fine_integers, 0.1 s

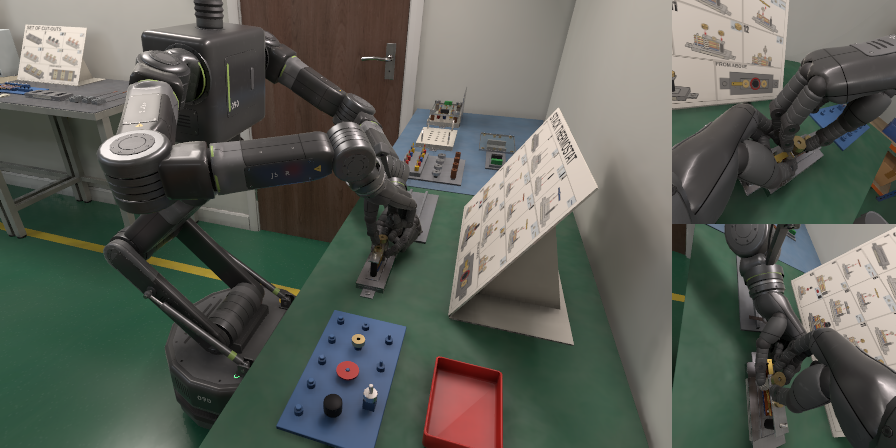R 511 -270 68, -1 0 -100, 57 82 -1, 18, tips 15 30 125, 24 63 126, 7 63 125, -10 40 66, -21 39 60. L 513 -267 34, -32 -82 -47, -93 36 0, 6, tips 15 -32 124, 15 -61 125, 7 -44 65, -10 -42 57, -21 -41 52. Base. Camera 628 -962 491, -25 83 -50, 95 30 1
51120,-27031,6823,-9339,-29944,59,1761,1513,2998,12479,2365,6265,12558,665,6253,12523,-1024,3976,6596,-2106,3878,5995,51296,-26661,3418,12124,-17698,7316,554,1516,-3205,12411,1549,-6098,12488,672,-4420,6482,-999,-4241,5740,-2150,-4090,5234,0,0,0

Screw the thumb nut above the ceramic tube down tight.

51057,-27005,6684,-9059,-30046,38,1116,1513,2998,12379,2365,5665,12558,665,5753,12523,-1034,3989,6584,-2063,3866,6006,51291,-26644,3437,12116,-17701,7304,0,1473,-3968,12276,1569,-5646,12362,664,-4420,6471,-1009,-4265,5725,-2109,-4090,5231,-15,14,-1
